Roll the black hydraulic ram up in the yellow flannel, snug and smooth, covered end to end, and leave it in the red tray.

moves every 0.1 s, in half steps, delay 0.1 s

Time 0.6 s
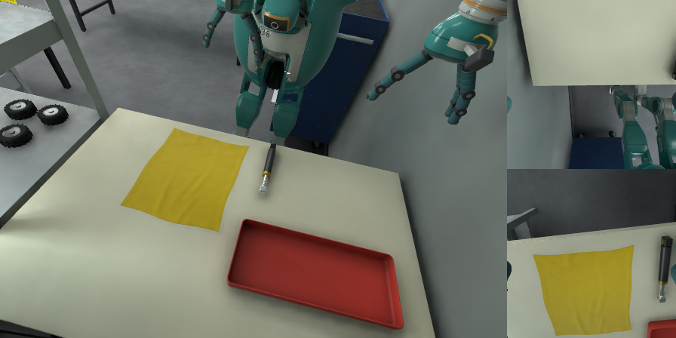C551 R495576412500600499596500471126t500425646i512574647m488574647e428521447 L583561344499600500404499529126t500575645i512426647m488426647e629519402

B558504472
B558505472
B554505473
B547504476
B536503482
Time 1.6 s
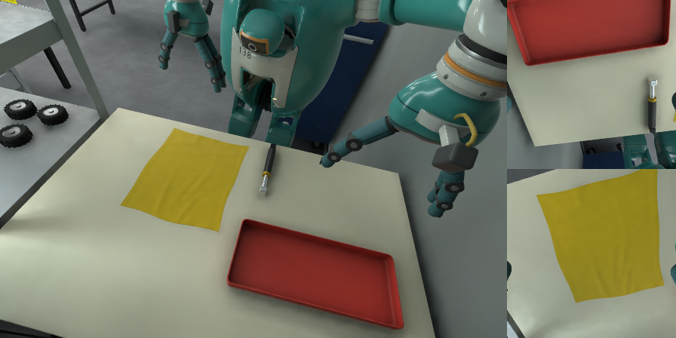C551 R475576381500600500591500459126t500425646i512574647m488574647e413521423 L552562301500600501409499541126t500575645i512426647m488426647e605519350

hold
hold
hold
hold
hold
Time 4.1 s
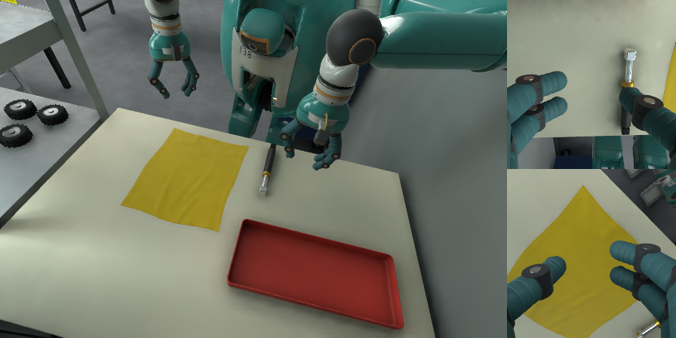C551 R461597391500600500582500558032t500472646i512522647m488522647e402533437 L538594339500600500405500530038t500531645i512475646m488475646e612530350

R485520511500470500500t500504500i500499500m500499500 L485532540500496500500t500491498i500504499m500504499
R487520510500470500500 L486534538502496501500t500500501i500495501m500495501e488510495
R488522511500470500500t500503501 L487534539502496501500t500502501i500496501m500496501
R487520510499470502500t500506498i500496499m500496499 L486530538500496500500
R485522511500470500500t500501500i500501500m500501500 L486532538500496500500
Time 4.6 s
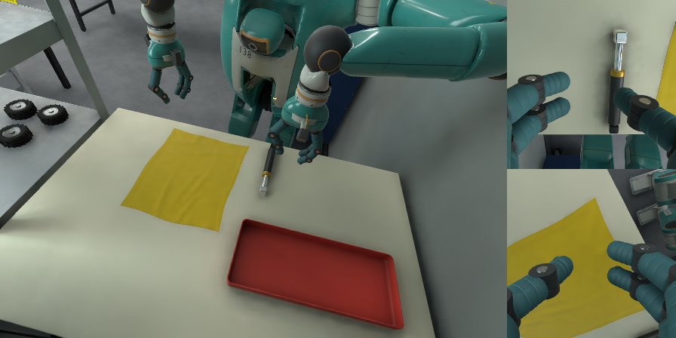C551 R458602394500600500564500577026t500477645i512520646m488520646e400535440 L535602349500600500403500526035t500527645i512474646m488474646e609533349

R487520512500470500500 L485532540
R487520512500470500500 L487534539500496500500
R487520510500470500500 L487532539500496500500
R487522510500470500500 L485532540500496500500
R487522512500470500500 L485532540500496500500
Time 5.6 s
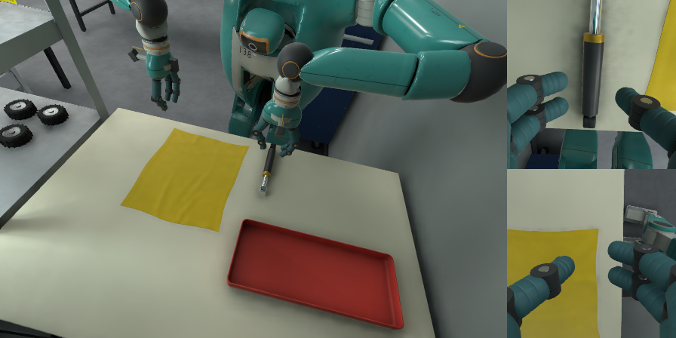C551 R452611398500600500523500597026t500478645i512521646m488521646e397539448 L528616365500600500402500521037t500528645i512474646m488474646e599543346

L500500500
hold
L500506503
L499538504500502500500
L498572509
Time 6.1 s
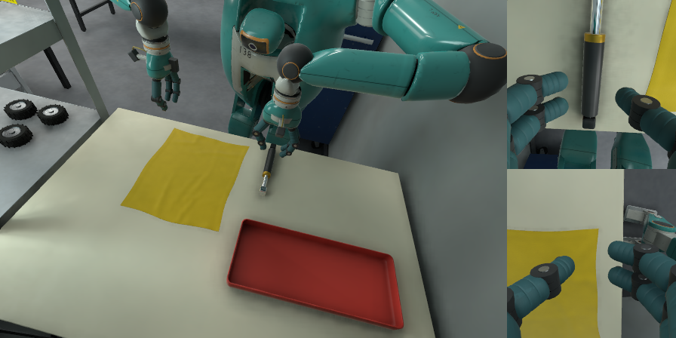C551 R452611398500600500523500597026t500478645i512521646m488521646e397539448 L528617366500600500402500521037t500528645i512474646m488474646e598544346

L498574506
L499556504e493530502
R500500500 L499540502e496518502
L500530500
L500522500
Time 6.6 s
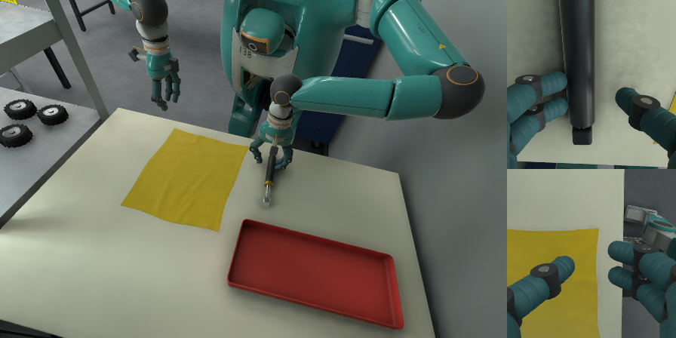C551 R452611398500600500523500597026t500478645i512521646m488521646e397539448 L528633367501600500402501521038t500528645i512473646m488473646e596553346

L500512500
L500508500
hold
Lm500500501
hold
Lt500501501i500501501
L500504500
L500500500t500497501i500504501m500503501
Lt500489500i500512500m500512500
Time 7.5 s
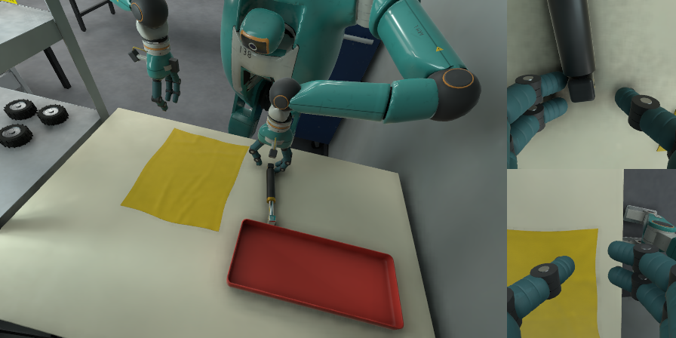C551 R452611398500600500523500597026t500478645i512521646m488521646e397539448 L528635367501600500402501521038t500528645i512473647m488473646e596555347

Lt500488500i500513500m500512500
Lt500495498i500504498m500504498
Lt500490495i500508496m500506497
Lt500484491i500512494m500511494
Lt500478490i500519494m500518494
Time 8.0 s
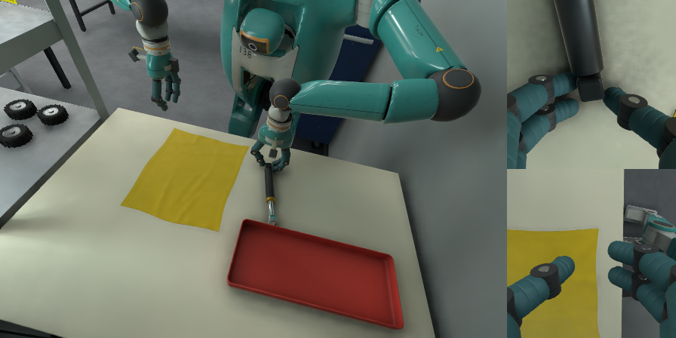C551 R452611398500600500523500597026t500478645i512521646m488521646e397539448 L528635367501600500402501521017t500517644i512482646m488483645e596555347

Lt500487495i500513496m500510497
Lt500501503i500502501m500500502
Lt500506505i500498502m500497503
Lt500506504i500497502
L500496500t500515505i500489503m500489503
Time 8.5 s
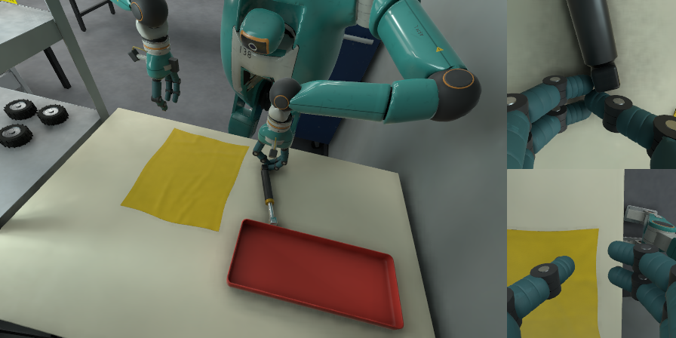C551 R452611398500600500523500597026t500478645i512521646m488521646e397539448 L528635367500600500402500521000t500504640i512493643m488492643e596555347

L502476501t500521504i500481503m500482503
L503456500t500519503m500483502
L503454487500496500500t500511501
L501462472500490500500i500495500
L498470451500482500500
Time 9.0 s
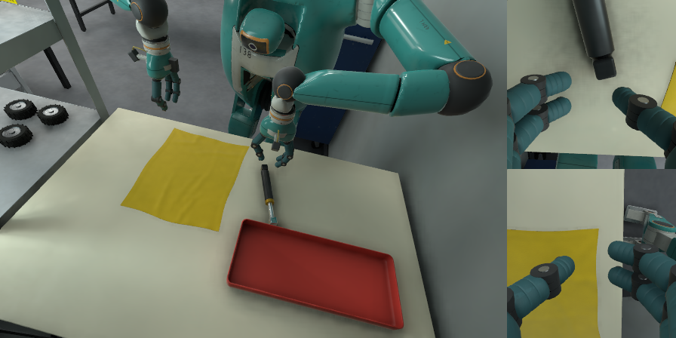C551 R452611398500600500523500597026t500478645i512521646m488521646e397539448 L529627366500600500402500520035t500527646i512475647m488475647e598550346

L495476438500478500500
L497478432500478500500
L496478431500478500500
L495478432500478500500
L496480436500478500500
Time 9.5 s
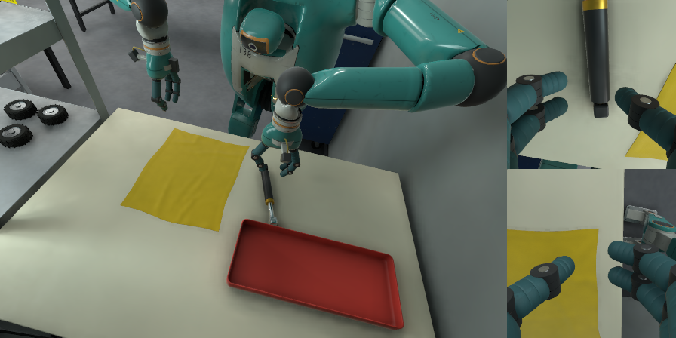C551 R452611398500600500523500597026t500478645i512521646m488521646e397539448 L528620349500600500400500501038t500528646i512473647m488473647e600545346

L498488462
L500496487500496500500
hold
hold
L494538516e491514498
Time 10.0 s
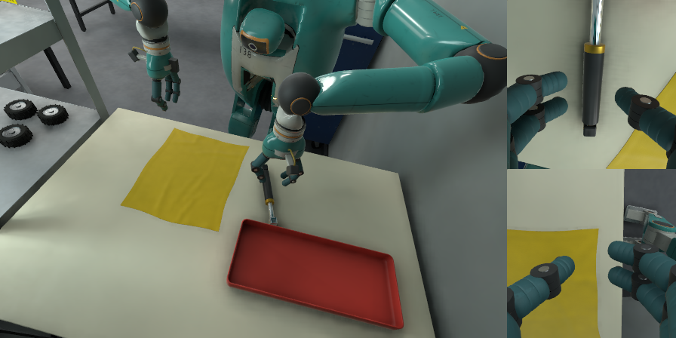C551 R452611398500600500523500597026t500478645i512521646m488521646e397539448 L528617341500600500400500491038t500528646i512473647m488473647e600544346

L491572529
L493574523
L498556509
L500540503
L500524500
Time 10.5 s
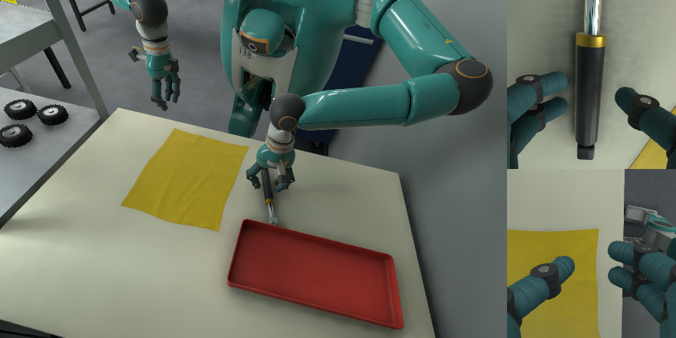C551 R452611398500600500523500597026t500478645i512521646m488521646e397539448 L526632345500600500400500491038t500528646i512473647m488473647e597551346

L498510499
L500504500
hold
hold
Lt500491500i500508500m500508500
Lt500488500i500512500m500512500
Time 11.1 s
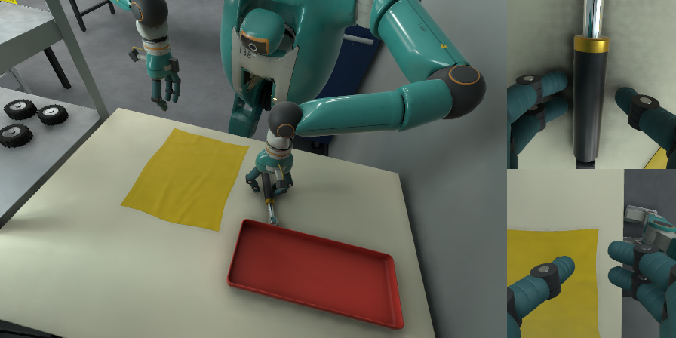C551 R452611398500600500523500597026t500478645i512521646m488521646e397539448 L526635345500600500400500491037t500528646i512473647m488473647e596553346

Lt500489500i500512500m500512500
Lt500490497i500507498m500507498
Lt500484492i500511495m500511495
Lt500483491i500512494m500512494
Lt500482492i500514495m500514495
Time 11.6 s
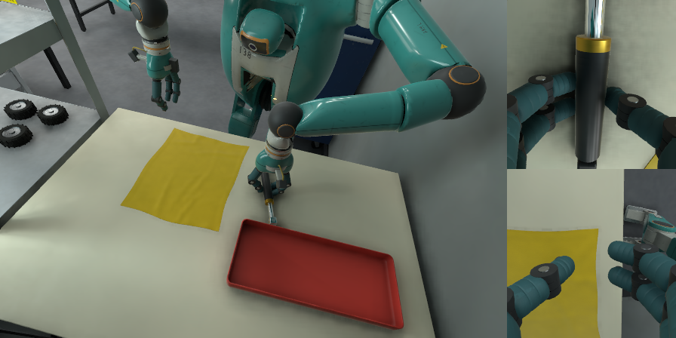C551 R452611398500600500523500597026t500478645i512521646m488521646e397539448 L526635345500600500400500491018t500517645i512482646m488482646e597553346

Lt500479491i500518494m500518494
L500498500t500477490i500520493m500519493
Lt500477489m500520492
hold
L500484500t500478490i500518493m500518493
L500458500
L496444502500498500500t500479490
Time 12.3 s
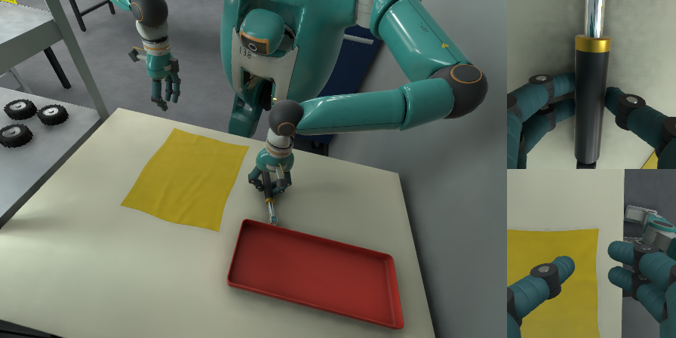C551 R452611398500600500523500597026t500478645i512521646m488521646e397539448 L526633345500600500400500491017t500517645i512482646m488482646e597553346

L489448509500494500500t500480491m500517494
L477464517500486500500i500517493
L465482525500474500500
L457494529500468500500
L454498532500466500500
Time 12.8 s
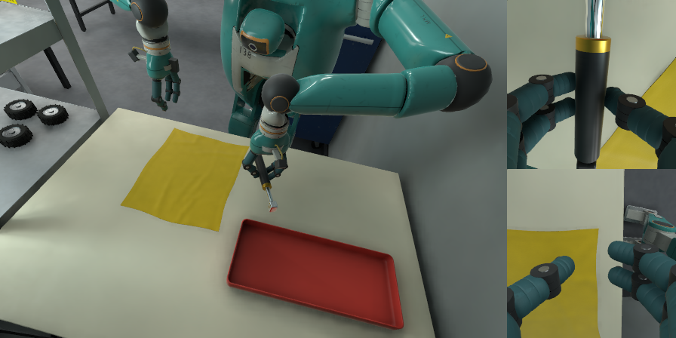C551 R452611398500600500523500597026t500478645i512521646m488521646e397539448 L519623350500600500404500473017t500517645i512482646m488482646e591549345

L453500533500466500500
L452500535502466501500e449508501
L452500535502464501500e449506501
L452500535500464500500
L453504533500466500500
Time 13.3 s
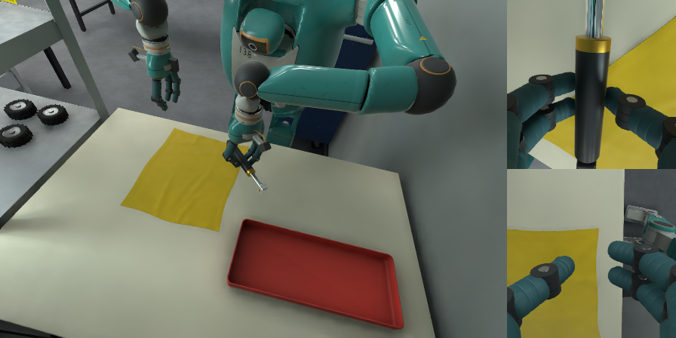C551 R452611398500600500523500597026t500478645i512521646m488521646e397539448 L507623358500600501416500445017t500517645i512482646m488482646e580551345

L451500532499466502500
L453500533499466502500
L453500533500466500500
L452500535502466501500
L452500535502466501500
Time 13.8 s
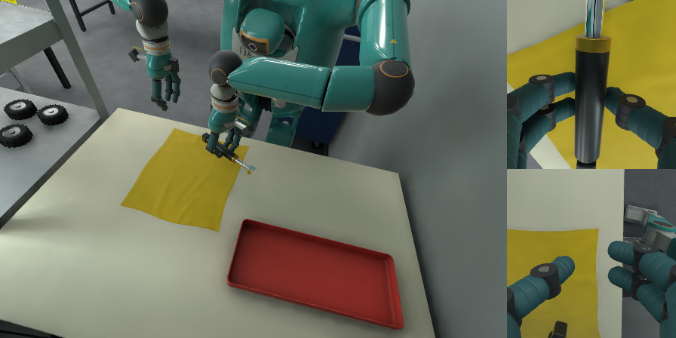C551 R452611398500600500523500597026t500478645i512521646m488521646e397539448 L494624367500600500438500421017t500517645i512482646m488482646e566555347

L453502533500464500500
L453502533499464502500t500481492m500516494
L452500535499466502500
L452500535500466500500
L464500527500474500500
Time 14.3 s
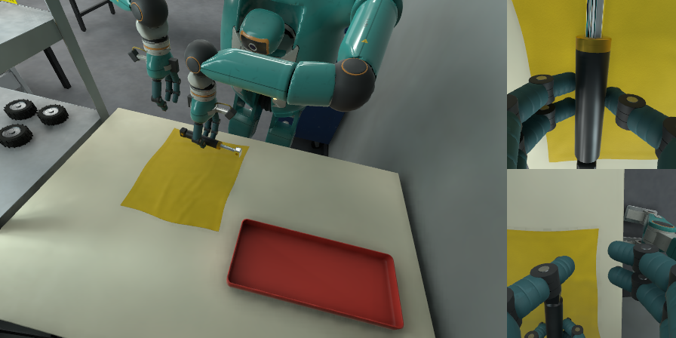C551 R452611398500600500523500597026t500478645i512521646m488521646e397539448 L480624377500600500468500405017t500517645i512482646m488482646e551558352

L484498513500488500500
hold
hold
hold
L494514476
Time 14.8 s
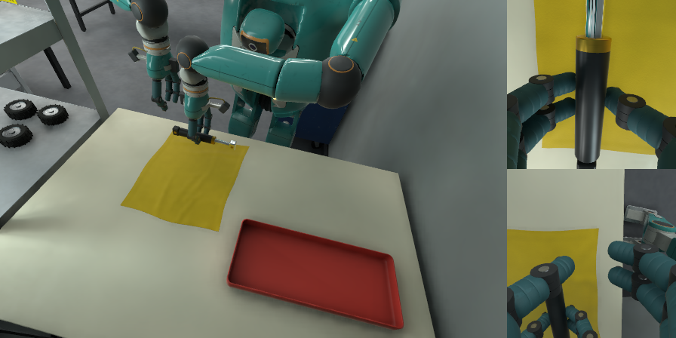C551 R452611398500600500523500597026t500478645i512521646m488521646e397539448 L477624379500600500476500403017t500517645i512482646m488482646e546559355

L488530456
L489536454
L493532465
L496526480
L498522493t500486494i500512496m500512496
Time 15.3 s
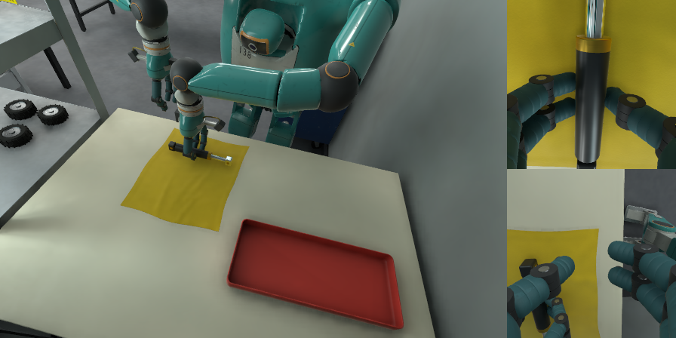C551 R452611398500600500523500597026t500478645i512521646m488521646e397539448 L475632370500600500476500403017t500517645i512482646m488482646e546562356

L500512500t500495498i500504499m500504499
Lt500501500i500499500m500499500
Lt500502500i500498500m500498500
Lt500503500i500497500m500497500
Lt500503500i500496500m500496500
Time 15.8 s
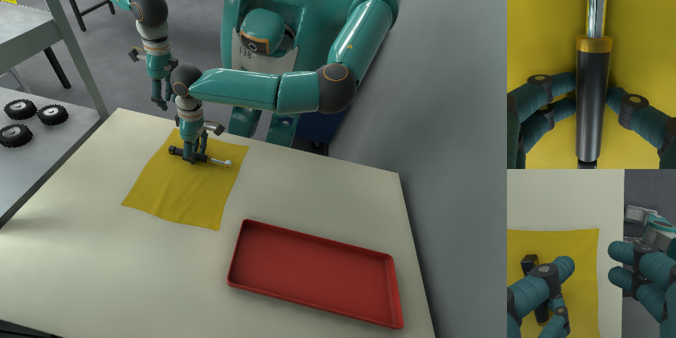C551 R452611398500600500523500597026t500478645i512521646m488521646e397539448 L474635369500600500476500403022t500520645i512480647m488480647e546563356

Lt500506500i500496500m500496500
Lt500504500
Lt500503500i500498500m500498500
hold
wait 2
R503512497 L500474500
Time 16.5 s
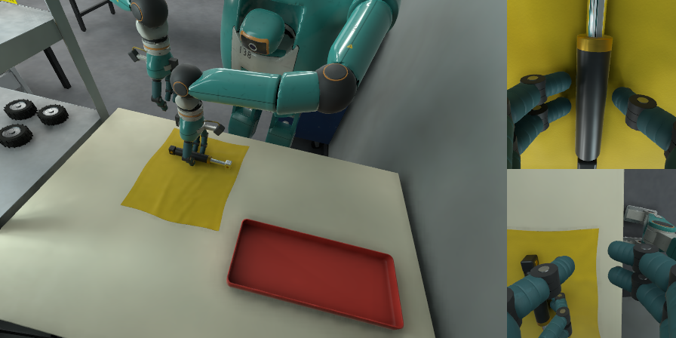C551 R452611398500600500523500597026t500478645i512521646m488521646e397539448 L474635369500600500476500403032t500525645i512476647m488476647e546563356

R506526492 L504448501t500497500i500503500m500503500
R505532491e506514484 L519450506t500495499i500504499m500504499
R505532491e506512487 L536466513t500497500i500503500m500503500
R508530491 L560482522t500495499i500504499m500504499
R506530492 L579496528t500501500i500499500m500499500
